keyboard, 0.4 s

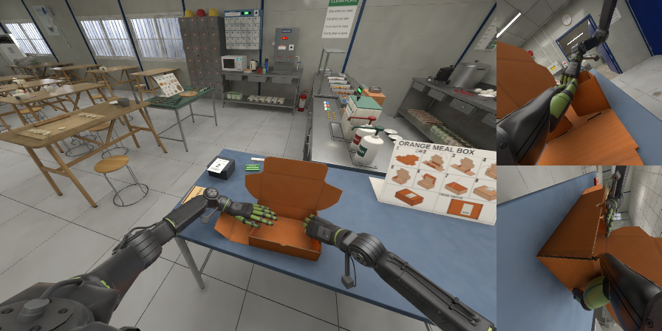R 259 595 362, 25 74 62, -92 0 38, 9, tips 13 36 122, 21 59 124, 5 60 124, -12 61 121, -28 61 109. L 25 615 380, 53 81 -25, -80 57 18, 27, tips 51 -105 74, 26 -141 101, 4 -153 102, -17 -145 98, -40 -123 85. Base. Camera 625, 0 61 79, 100 0 0

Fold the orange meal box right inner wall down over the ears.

R> f13 s1 i1 l1 x9 thumb 1 -2 1 index 0 3 0 middle 0 1 0 L> d1 f7 s1 thumb -3 -1 0 little -1 0 0
